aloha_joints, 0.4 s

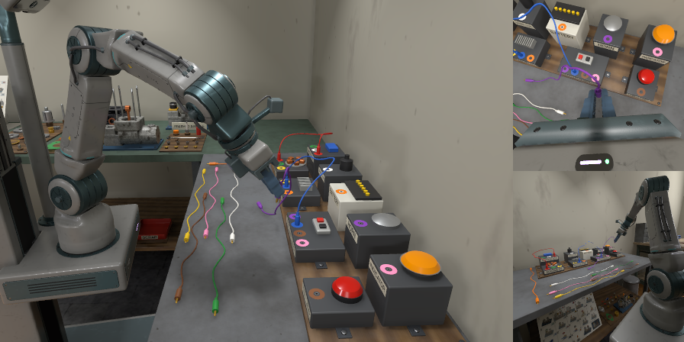R joints 30 17 -20 90 39 62 -77, 522 -321 201, 53 12 -84, 24 -97 1, 10. Torso joints 345. Camera 366 -942 495, 17 91 -37, 98 -19 0
[0.521, 0.294, -0.344, 1.572, 0.686, 1.085, -1.345, 0.09, 0.345]

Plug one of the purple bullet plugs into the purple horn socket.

[0.448, 0.474, -0.302, 1.353, 0.812, 0.926, -1.163, 0.00, 0.345]
